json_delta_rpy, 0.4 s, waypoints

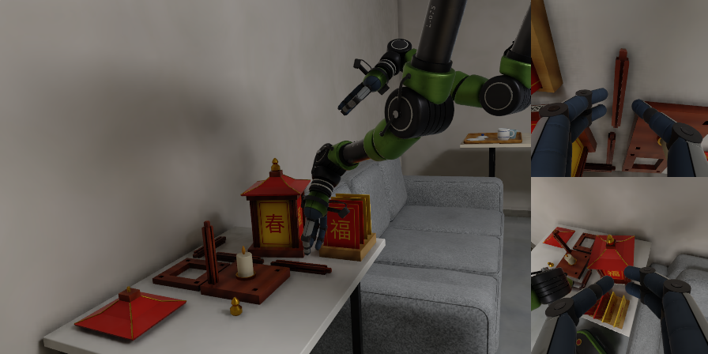R 600 -48 1216, 54 54 -64, 71 -71 0, 13, tips 0 -16 145, 12 14 146, -12 14 146. L 524 203 874, 19 9 -98, -40 92 1, 30, tips 0 24 145, 12 -23 147, -12 -23 147. Base. Camera -312 1000 1299, 77 -61 -19, -63 -77 -8

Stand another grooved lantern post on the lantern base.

{"right": {"position": {"x": 0.0, "y": 0.1, "z": 0.0}, "thumb": {"thumb_x": 0.0, "thumb_y": 0.1, "thumb_z": -0.3}, "index": {"index_x": 0.0, "index_y": 0.4, "index_z": 0.1}, "middle": {"middle_x": 0.0, "middle_y": 0.4, "middle_z": 0.1}}, "left": {"position": {"x": -0.2, "y": -0.1, "z": -10.7}, "rotation": {"roll": -0.1, "pitch": -0.1, "yaw": 0.1}, "grip": 0.17, "thumb": {"thumb_x": 0.0, "thumb_y": -6.0, "thumb_z": -2.0}, "index": {"index_x": 0.0, "index_y": 6.0, "index_z": -2.0}, "middle": {"middle_x": 0.0, "middle_y": 6.0, "middle_z": -2.0}}}
